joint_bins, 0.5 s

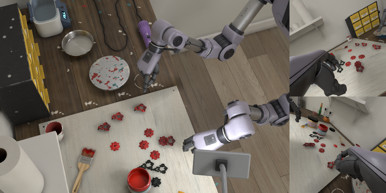R joints 39 -11 98 9 -100 -12, 614 -141 886, 0 13 -99, 92 39 5, 0, tips 33 79 95, 26 106 124, 5 40 64, -11 38 59, -27 36 55. L joints 25 -6 114 9 -89 -2, 587 191 879, 22 -20 -95, -96 14 -25, 52, tips 15 -13 124, 23 -80 126, 5 -80 125, -11 -40 66, -27 -37 60. Torso joints 390. Base. Camera 951 748 2402, -16 -47 -87, -91 40 -5

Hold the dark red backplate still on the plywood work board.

136 128 79 176 159 86 0 128 128 128 128 128 128 128 128 128 128 128 128 128 128 128 98 147 128 193 200 106 90 128 125 128 128 132 127 128 132 128 128 128 127 128 128 127 128 128 128 128
